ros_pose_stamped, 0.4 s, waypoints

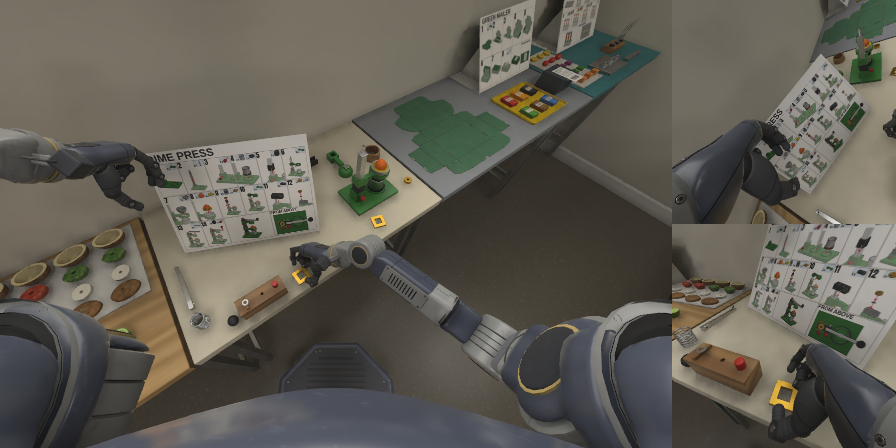R 356 105 27, -37 46 -81, 78 62 0, 32, tips 15 14 108, 16 79 109, 6 43 74, -10 40 66, -22 39 60. L 401 361 334, 0 0 -100, -99 17 0, 42, tips 15 -19 124, 24 -75 125, 6 -75 125, -10 -41 66, -22 -39 60. Base. Head 0 58. Camera 101 2 700, 53 0 -85, 0 -100 0
right_pose: {position: {x: 0.3556, y: 0.1052, z: 0.0272}, orientation: {x: -0.415, y: -0.855, z: -0.134, w: 0.279}}
right_gripper: {position: 0.0319}
right_thumb: {thumb_x: 0.0153, thumb_y: 0.0143, thumb_z: 0.1079}
right_index: {index_x: 0.0158, index_y: 0.0792, index_z: 0.1091}
right_middle: {middle_x: 0.0059, middle_y: 0.0433, middle_z: 0.0742}
right_ring: {ring_x: -0.0099, ring_y: 0.0403, ring_z: 0.0659}
right_little: {little_x: -0.0217, little_y: 0.0390, little_z: 0.0597}
left_pose: {position: {x: 0.4006, y: 0.3610, z: 0.3337}, orientation: {x: 0.643, y: -0.766, z: 0.001, w: 0.002}}
left_gripper: {position: 0.0418}
left_thumb: {thumb_x: 0.0153, thumb_y: -0.0185, thumb_z: 0.1243}
left_index: {index_x: 0.0242, index_y: -0.0753, index_z: 0.1250}
left_middle: {middle_x: 0.0065, middle_y: -0.0754, middle_z: 0.1253}
left_ring: {ring_x: -0.0101, ring_y: -0.0405, ring_z: 0.0661}
left_little: {little_x: -0.0215, little_y: -0.0387, little_z: 0.0598}
base: {forward: 0.0000, left: 0.0000, turn_left: 0.000}
head: {pan: 0.001, tilt: 1.011}

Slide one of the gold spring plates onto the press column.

right_pose: {position: {x: 0.3565, y: 0.1054, z: 0.0016}, orientation: {x: -0.415, y: -0.856, z: -0.134, w: 0.279}}
right_gripper: {position: 0.0320}
right_thumb: {thumb_x: 0.0161, thumb_y: 0.0144, thumb_z: 0.1079}
right_index: {index_x: 0.0159, index_y: 0.0791, index_z: 0.1089}
right_middle: {middle_x: 0.0059, middle_y: 0.0433, middle_z: 0.0743}
right_ring: {ring_x: -0.0100, ring_y: 0.0404, ring_z: 0.0663}
right_little: {little_x: -0.0214, little_y: 0.0396, little_z: 0.0592}
left_pose: {position: {x: 0.4002, y: 0.3602, z: 0.3341}, orientation: {x: 0.643, y: -0.766, z: 0.001, w: 0.003}}
left_gripper: {position: 0.0417}
left_thumb: {thumb_x: 0.0154, thumb_y: -0.0177, thumb_z: 0.1243}
left_index: {index_x: 0.0241, index_y: -0.0746, index_z: 0.1249}
left_ring: {ring_x: -0.0101, ring_y: -0.0405, ring_z: 0.0659}
left_little: {little_x: -0.0210, little_y: -0.0387, little_z: 0.0594}
base: {forward: -0.0005, left: 0.0007, turn_left: -0.001}
head: {pan: -0.007, tilt: 1.001}
